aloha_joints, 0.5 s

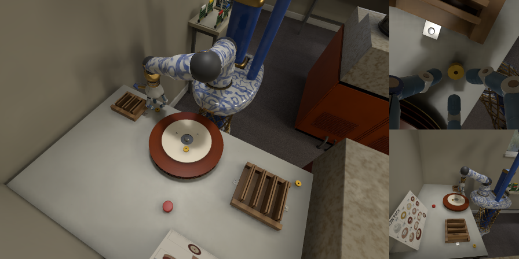R joints -13 66 -70 132 84 60 76, 296 -236 55, 1 0 -100, -99 16 -1, 35, tips 0 -26 145, 22 12 145, -22 13 145. Torso joints 580. Base. Camera 819 199 810, -53 -20 -82, -46 88 8
[-0.229, 1.160, -1.230, 2.307, 1.472, 1.056, 1.324, 0.24, 0.000, -0.026, 0.145, 0.022, 0.012, 0.145, -0.022, 0.013, 0.145, 0.580, 0.000, 0.000, 0.000]

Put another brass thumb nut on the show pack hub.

[-0.189, 1.215, -1.143, 2.299, 1.574, 1.026, 1.101, 0.26, 0.000, -0.027, 0.146, 0.024, 0.014, 0.146, -0.024, 0.014, 0.146, 0.579, 0.000, 0.000, 0.000]
